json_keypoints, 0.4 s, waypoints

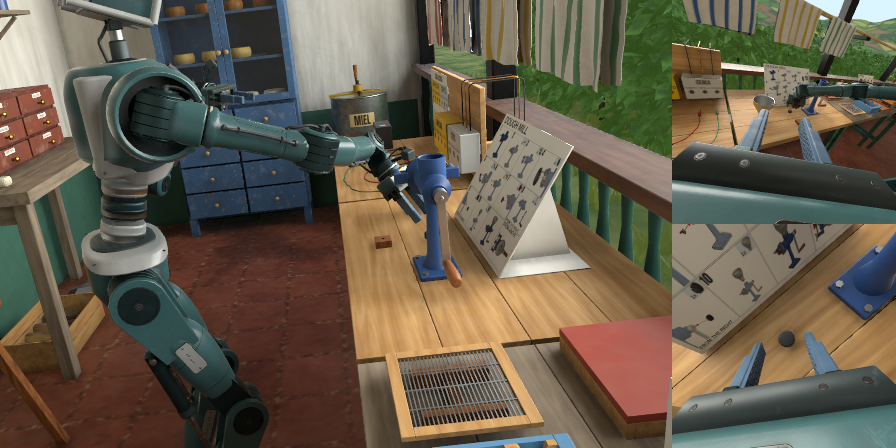R 632 -181 69, 37 -47 -80, -80 -61 -2, 55. L 380 328 354, 59 -79 -15, -80 -60 0, 43. Base. Camera -120 -1411 560, 37 87 -33, 90 -42 -11
{"right": {"points": [587.6, -124.9, 164.9, 662.3, -158.3, 69.3, 602.2, -203.9, 68.1]}, "left": {"points": [309.2, 422.9, 371.0, 355.2, 309.0, 353.6, 405.6, 346.8, 353.6]}, "base": [0.0, 0.0, 0.000]}

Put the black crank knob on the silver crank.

{"right": {"points": [598.7, -140.8, 119.5, 673.3, -174.2, 24.0, 613.3, -219.9, 22.8]}, "left": {"points": [309.1, 422.9, 371.0, 355.2, 309.0, 353.6, 405.6, 346.8, 353.6]}}
